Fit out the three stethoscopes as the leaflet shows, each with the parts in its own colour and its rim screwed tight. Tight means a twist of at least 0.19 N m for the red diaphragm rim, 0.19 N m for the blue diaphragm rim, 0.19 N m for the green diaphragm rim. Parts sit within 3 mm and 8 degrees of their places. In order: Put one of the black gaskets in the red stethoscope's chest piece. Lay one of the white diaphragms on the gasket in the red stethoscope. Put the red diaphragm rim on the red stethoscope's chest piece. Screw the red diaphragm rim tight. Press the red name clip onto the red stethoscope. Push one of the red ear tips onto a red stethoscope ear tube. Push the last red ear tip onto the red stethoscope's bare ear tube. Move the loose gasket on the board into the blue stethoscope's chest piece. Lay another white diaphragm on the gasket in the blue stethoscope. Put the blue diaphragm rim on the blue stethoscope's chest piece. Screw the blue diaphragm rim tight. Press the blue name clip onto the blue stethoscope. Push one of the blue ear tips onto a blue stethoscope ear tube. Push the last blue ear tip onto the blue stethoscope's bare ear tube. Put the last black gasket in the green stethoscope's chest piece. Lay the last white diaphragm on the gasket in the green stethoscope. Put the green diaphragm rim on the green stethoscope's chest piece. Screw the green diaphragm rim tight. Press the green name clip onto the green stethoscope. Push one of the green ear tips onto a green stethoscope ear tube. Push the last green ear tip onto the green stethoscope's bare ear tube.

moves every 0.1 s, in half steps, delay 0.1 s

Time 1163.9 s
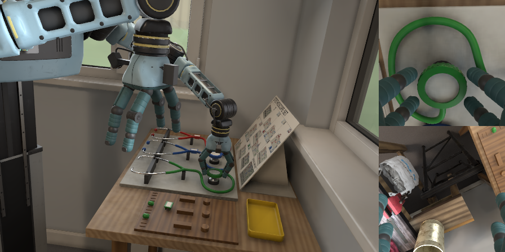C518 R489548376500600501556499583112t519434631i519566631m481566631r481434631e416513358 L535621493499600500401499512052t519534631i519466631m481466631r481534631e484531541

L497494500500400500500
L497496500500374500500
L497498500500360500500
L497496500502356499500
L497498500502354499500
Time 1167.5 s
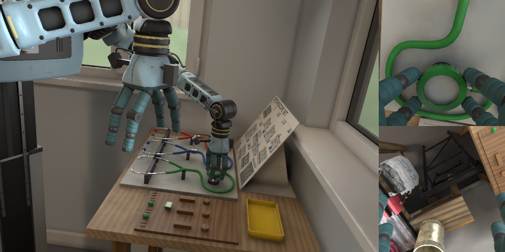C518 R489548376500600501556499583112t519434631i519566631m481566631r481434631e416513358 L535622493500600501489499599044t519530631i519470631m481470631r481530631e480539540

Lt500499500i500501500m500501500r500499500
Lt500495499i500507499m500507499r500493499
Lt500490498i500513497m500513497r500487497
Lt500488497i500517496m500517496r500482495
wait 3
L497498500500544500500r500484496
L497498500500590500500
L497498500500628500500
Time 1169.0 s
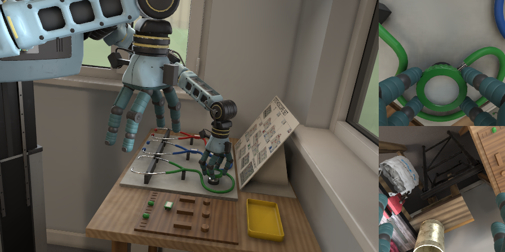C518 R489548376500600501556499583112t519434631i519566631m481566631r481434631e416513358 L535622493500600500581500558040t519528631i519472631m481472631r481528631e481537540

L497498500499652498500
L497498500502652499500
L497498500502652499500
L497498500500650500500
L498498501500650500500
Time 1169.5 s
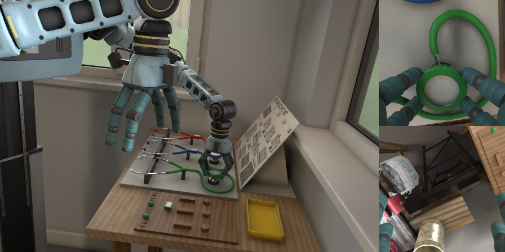C518 R489548376500600501556499583112t519434631i519566631m481566631r481434631e416513358 L535622493500600500592500461040t519528631i519472631m481472631r481527631e482535540

L498498501499650498500
L498496501499652498500
L498496501499652498500
L498496501500652500500
L498496501500650500500
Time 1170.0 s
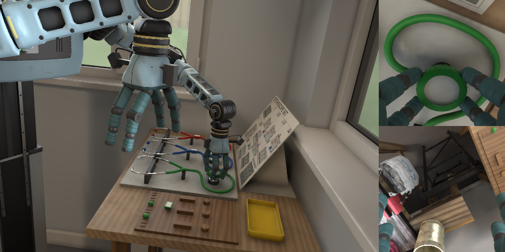C518 R489548376500600501556499583112t519434631i519566631m481566631r481434631e416513358 L535622493500600499515499401040t519528631i519472631m481472631r481528631e483534540

L498496501500650500500
L498496501500650500500
L498496501500652500500
L498496501500652500500
L500496500500652500500
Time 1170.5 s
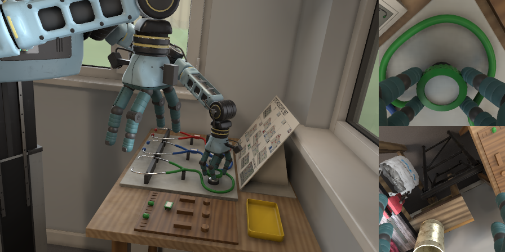C518 R489548376500600501556499583112t519434631i519566631m481566631r481434631e416513358 L535622493499600500423500436040t519528631i519472631m481472631r481528631e484533540

L499496498500650500500
L499496498500650500500
L499496498498644501500
L499496498498606501500
L499496498500562500500
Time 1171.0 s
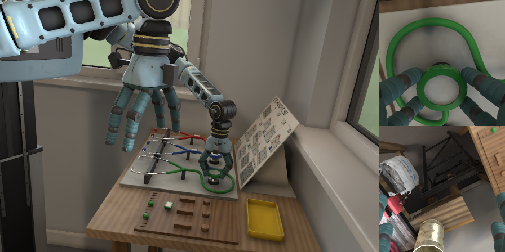C518 R489548377500600501556499583112t519434631i519566631m481566631r481434631e416513358 L535622493499600501404499530040t519528631i519472631m481472631r481528631e484532540

hold
hold
Lt499491498i501516496m501516496r501484496
Li501516496m501516496r501484496
Lt499493499i501512497m501512497r501488497
L497494500t500497499i500504499m500504499r500496499
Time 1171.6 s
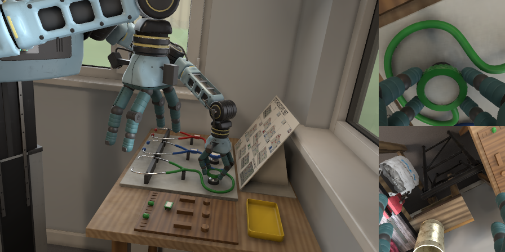C518 R489548376500600501556499583112t519434631i519566631m481566631r481434631e416513358 L535622493500600501412499547040t519528631i519472631m481472631r481528631e485531540

L498492501500498500500t500501500i500499500m500499500r500501500
L498488501500488500500t500503500i500496500m500497500r500503500
L497484500500472500500t500504500i500495500m500495500r500504500
L497486500500436500500t500505500i500494500m500493500r500505500
L497492500500400500500i500496500m500495500
L497496500500374500500i500498500
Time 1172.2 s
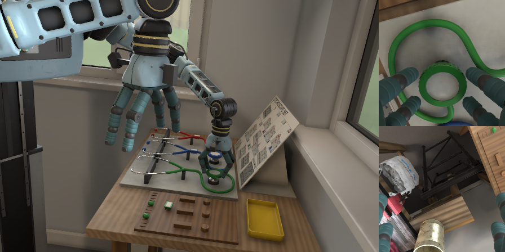C518 R488548376500600501556499583112t519434631i519566631m481566631r481434631e416513358 L535620493499600501404499528051t519534631i519466631m481467631r481533631e484531541

L497498500500362500500t499500500r500501500
L497498500500358500500
L497498500500356500500
L496498501500356500500
L496498501500356500500
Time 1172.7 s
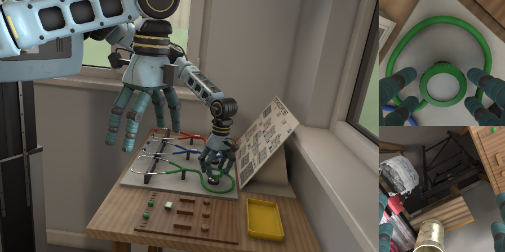C518 R489548376500600501556499583112t519434631i519566631m481566631r481434631e416513358 L535620493499600500420499440053t518535631i519465631m481465631r481535631e484532541

L496498501502356499500
L497498500502356499500
L496498498502354499500
L494498499500354500500
L496498498500354500500
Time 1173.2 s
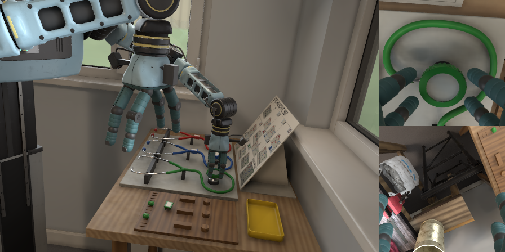C518 R489548376500600501556499583112t519434631i519566631m481566631r481434631e416513358 L535620493499600500505500400053t518535631i519465631m481465631r481535631e483533541

L497498500500356500500
L497498500502356499500
L497498500502356499500e500502497
L497498500502356499500
L497498500500356500500
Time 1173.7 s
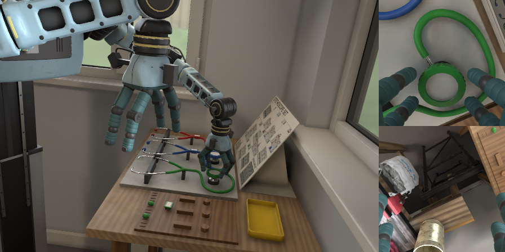C518 R489548376500600501556499583112t519434631i519566631m481566631r481434631e416513358 L536620493500600500586500449053t518535631i519465631m481465631r481535631e482534541

L497498500500354500500
L497498500500354500500
L497498500500354500500
L497498500500356500500
L499498498500356500500
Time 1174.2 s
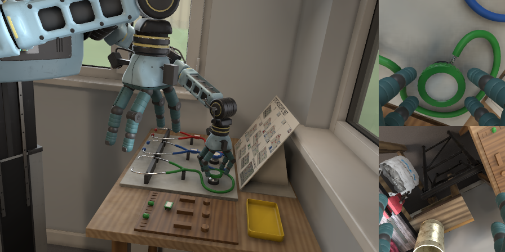C518 R489548376500600501556499583112t519434631i519566631m481566631r481434631e416513358 L535620493500600500590500543053t518535631i519465631m481465631r481535631e482535541

L497498500500356500500
L497498500500356500500
L497498500500360500500
L497504500500386500500
L497510500500420500500
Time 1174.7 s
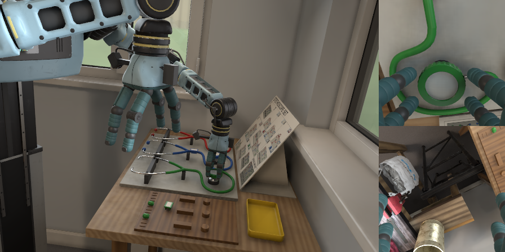C518 R489548376500600501556499583112t519434631i519566631m481566631r481434631e416513358 L535620493500600500516500599053t518535631i519465631m481465631r481535631e481537541

L497510500500454500500
hold
hold
hold
hold
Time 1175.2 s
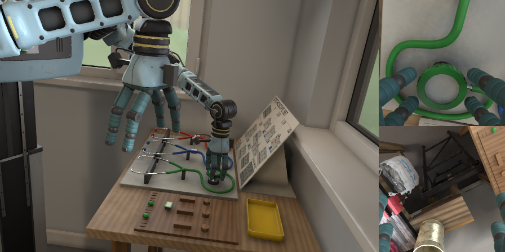C518 R489548376500600501556499583112t519434631i519566631m481566631r481434631e416513358 L535622493500600500489500599053t518535631i519465631m481465631r481535631e481538540

hold
Lt500495500i500505500m500510500r500495500
hold
Lt500495500i500505500m500505500r500495500
Lt500495500i500505500r500495500
Lt501500500i500505500r500495500
Lt500499500i500501500m500502500r500499500
Lt500496499i500507498m500509498r500494498
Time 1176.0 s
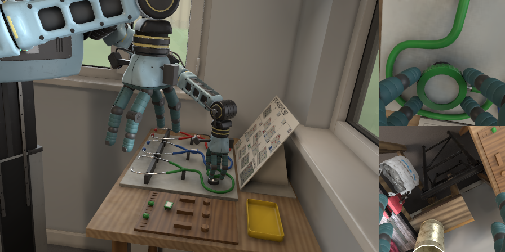C518 R489548377500600501556499583112t519434631i519566631m481566631r481434631e416513358 L535622493500600500489500599044t519531631i519470631m481470631r481529631e481538540

Lt500491498i500514497m500515497r500487497
Lt500488497i500518495m500518495r500483495
Li500516496
Lr500484496
Li500516496
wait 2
L497496500500540500500
L497496500500582500500
L497498500500616500500
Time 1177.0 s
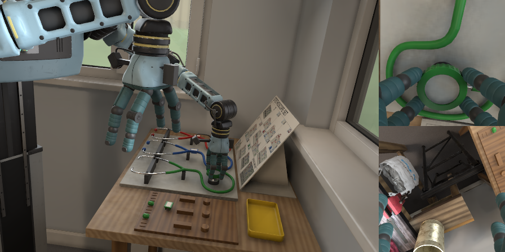C518 R489548376500600501556499583112t519434631i519566631m481566631r481434631e416513358 L535622493500600500498500600041t519529630i519472631m481473631r481528631e481538540

L497498500502630499500
L496498501500634497500
L496498501499636498500
L497498502500636500500
L497498502500636500500
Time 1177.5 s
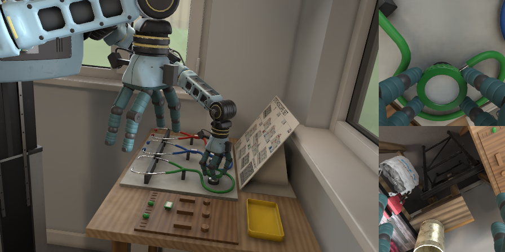C518 R489548376500600501556499583112t519434631i519566631m481566631r481434631e416513358 L535622493501600500575500566041t519528630i519472631m481473631r481528631e482537540

L498498501500638500500
L498498501500638500500
L498496501502638499500
L498496501500636497500
L498496501499636498500
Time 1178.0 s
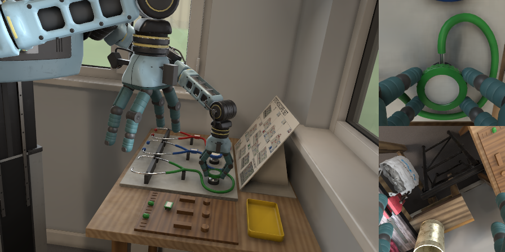C518 R488548376500600501556499583112t519434631i519566631m481566631r481434631e416513358 L535622493500600500598500479040t519528630i519472631m481473631r481528631e482535540

L498496501500636500500
L498496501500636500500
L500496500500636500500
L500496500499636498500
L500496500499638498500
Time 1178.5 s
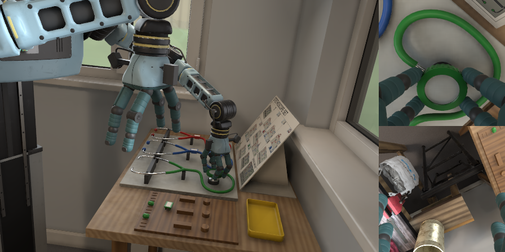C518 R489548376500600501556499583112t519434631i519566631m481566631r481434631e416513358 L535622493499600500543500410040t519528630i519472631m481473631r481528631e483534540

L500496500499638498500
L500496500500630500500
L500496500500596500500
hold
hold
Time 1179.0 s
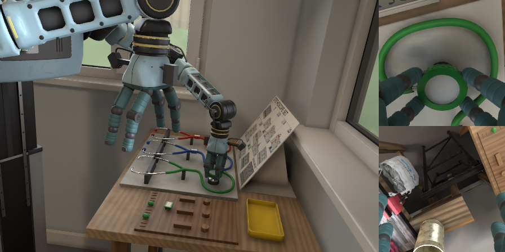C518 R489548376500600501556499583112t519434631i519566631m481566631r481434631e416513358 L535622493499600500463500407040t519528630i519472631m481473631r481528631e484533540

hold
hold
hold
L499496498499530498500
L499496498499558498500
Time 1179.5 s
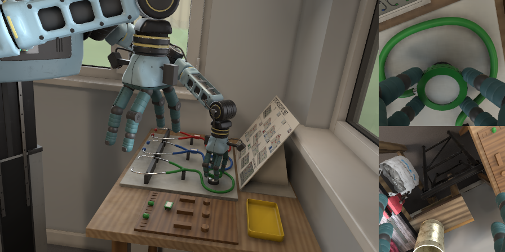C518 R489548376500600501556499583112t519434631i519566631m481566631r481434631e416513358 L535622493499600500456500410040t519528630i519472631m481473631r481528631e484533540

L499496498500576500500
L497496500500578500500
L497496500500576500500
L497496500500572500500i501516496m501516496r501484496
L499496498500552500500t499490498i501516496m501516496r501484496
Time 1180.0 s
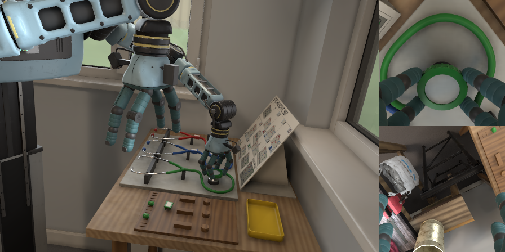C518 R489548376500600501556499583112t519434631i519566631m481566631r481434631e416513358 L535622493499600500420499440041t519528630i519472631m481473631r481528631e484532540

Li501516496m501515496r501484496
Li501516496m501515496r501484496
Li502516496m502515496r502484496
Li502516496m502515496r502483496
Li502516496m502515496r502483496
L497498500499506498500i502516496m502515496r502483496
L497498500499512498500i502516496m502515496r502483496
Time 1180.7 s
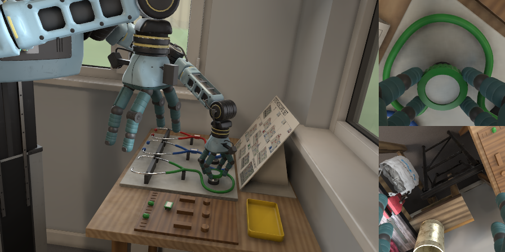C518 R489548376500600501556499583112t519434631i519566631m481566631r481434631e416513358 L535622493499600500411499454040t519528630i519472631m481474631r481528631e484532540

L497498500500518500500i502516496m502515496r502483496
L497498500500518500500i502516496m502515496r502483496
Li502516496m502515496r502483496
Li502516496m502515496r502483496
Li502516496m502515496r502483496
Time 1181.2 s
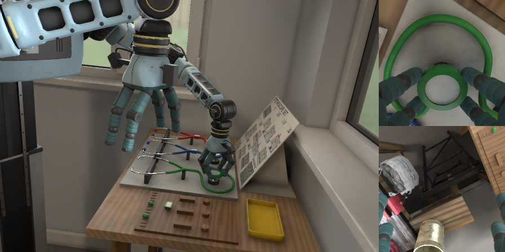C518 R489548376500600501556499583112t519434631i519566631m481566631r481434631e416513358 L535622493499600500408499460039t520528630i519472631m481474631r481528631e484532540

Li502516496m502515496r502483496
Li502516496m502515496r502483496
Lt499493499i502512497m502512497r502487497
L497496500500502500500t500498500i501504499m501504499r501495499
L497494500t500501500i500499500m500499500r500501500
L496474498500506500500t500503500i500497500m500497500r500503500
L491454494499510498500t499504500i500496500m500496500r500504500
L474448474493518497500
L453456447489524498500m500496500
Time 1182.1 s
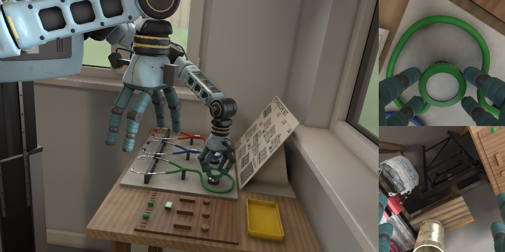C518 R489548376500600501556499583112t519434631i519566631m481566631r481434631e416513358 L535619493500600500408500462045t520531631i519470631m481471631r481531631e484530541

L438470422483530497500i500498500
L426480405479530495500t500501500
L419488395478532496500
L413492390475532496500m500499500
L413498393473534497500
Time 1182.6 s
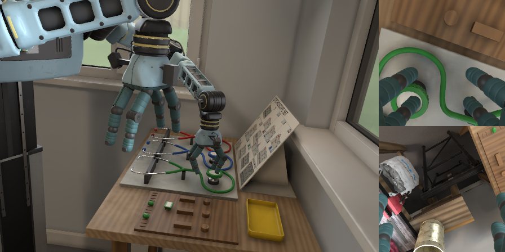C518 R489548376500600501556499583112t519434631i519566631m481566631r481434631e416513358 L524614478502599490402499480050t519533631i519467631m481467631r481533631e483529544

L413504397473536497500
L418510404473538500500
L422516410471540501500
L425524414472540502500
L432534421472536502500
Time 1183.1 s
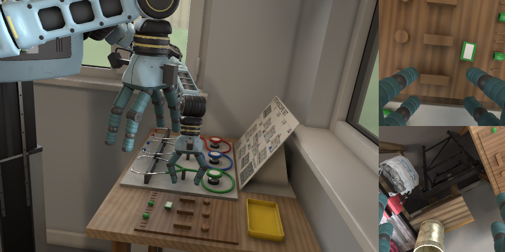C518 R489548376500600501556499583112t519434631i519566631m481566631r481434631e416513358 L508615458498596473400499504050t519533631i519467631m481467631r481533631e483533541

L446542437480526502500
L463548458486514500500
L478536476
hold
L495508496
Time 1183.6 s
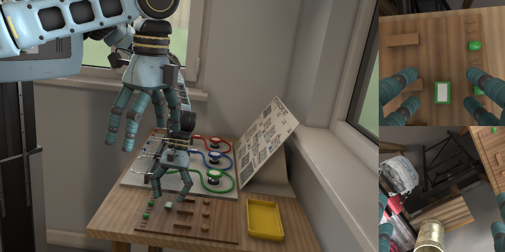C518 R489548376500600501556499583112t519434631i519566631m481566631r481434631e416513358 L498622446492592461402500521050t519533631i519467631m481467631r481533631e482540536

hold
hold
hold
L498500497t499495500i500506500m500506500r500494500
L498500494t499488500i500512500m500512500r500488500
L500502493
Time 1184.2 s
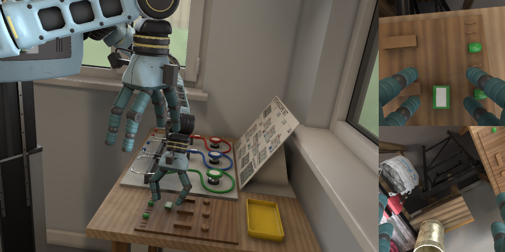C518 R489548376500600501556499583112t519434631i519566631m481566631r481434631e416513358 L497623445492592461402500521049t519532631i519467631m481467631r481533631e482541536

L498506494t500498500i500504499m500504499r500495499
L498508497t500497500i500503500m500503500r500496500
L499510498i500503499m500504499r500496499
L500508500500500500500i500504500
Lt501500500i500501500m500501500r500499500
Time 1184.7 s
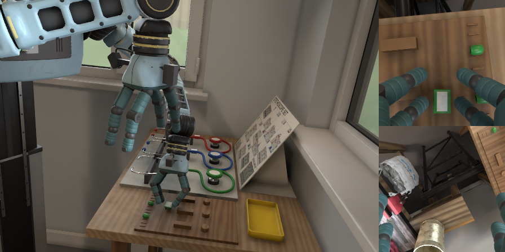C518 R489548376500600501556499583112t519434631i519566631m481566631r481434631e416513358 L498625444492592461402500521029t518522631i519477630m481478631r481522631e482542534

L497500500t500498500i500503500m500503500r500497500
Lt500499500i500501500m500501500r500499500
Lt500498500i500502500m500503500r500497500
Lt500501501i500499501m500498501r500502501
Lt500502501i500497501m500496501r500504501
L497498502m500496501
L495498503r500503500
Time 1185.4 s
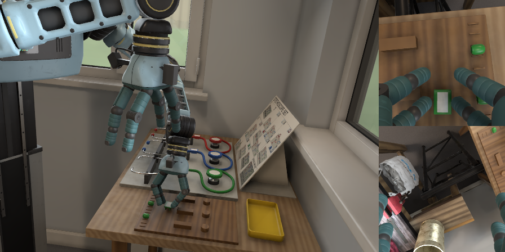C518 R489548376500600501556499583112t519434631i519566631m481566631r481434631e416513358 L498625444492592461402500521025t519521631i519480631m481480631r481520631e482542534

hold
hold
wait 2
L497500500
L496502501
L496504501
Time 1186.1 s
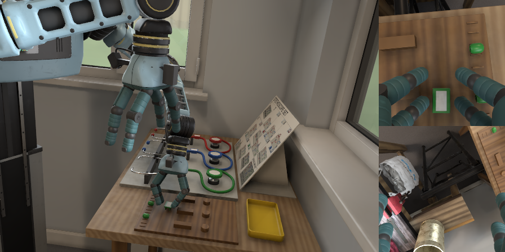C518 R489548376500600501556499583112t519434631i519566631m481566631r481434631e416513358 L497625445492592461402500521028t519522632i519478631m481478631r481523631e482542535

L496506501
L496506501
L497506500
L497504500
L497502500
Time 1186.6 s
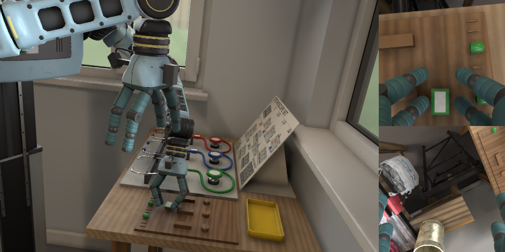C518 R489548376500600501556499583112t519434631i519566631m481566631r481434631e416513358 L497627445492591461402500521028t519522632i519478631m481478631r481523631e481543534

hold
hold
Lt500495500i500505500m500505500r500495500
L500500500
Lr500495500
Lt500496499i500505499m500505499r500495499
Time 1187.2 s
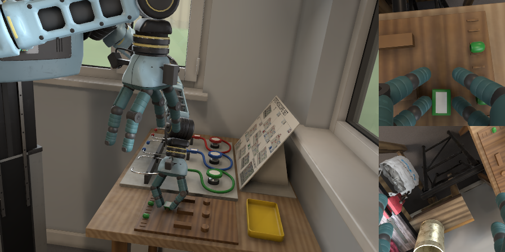C518 R489548376500600501556499583112t519434631i519566631m481566631r481434631e416513358 L497627445492592461402500521020t519518632i519481631m481481631r481519631e481543534

Lt500500499i500501500m500501500r500498500
Lm500501500
Lt500501500m500501500
hold
Lm500502499
Lr500498499
hold
Lm500502499r500497499
hold
L497494500m500503499
L497486500m500503500
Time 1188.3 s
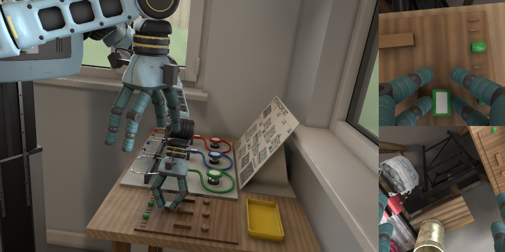C518 R489548376500600501556499583112t519434631i519566631m481566631r481434631e416513358 L497627445492592461402500521018t519517631i519483631m481482631r481518631e481543534

L499478498
L499474498
L497478500r500497500
Lm500503499
Lm500504499
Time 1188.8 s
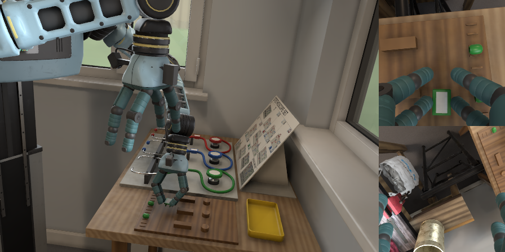C518 R489548376500600501556499583112t519434631i519566631m481566631r481434631e416513358 L497624445492592461402500521018t519517631i519483631m481482632r481518631e482542535

Lr500496499
hold
hold
L499482508500492500500
L499466520500482500500
L501444533500468500500m500504498
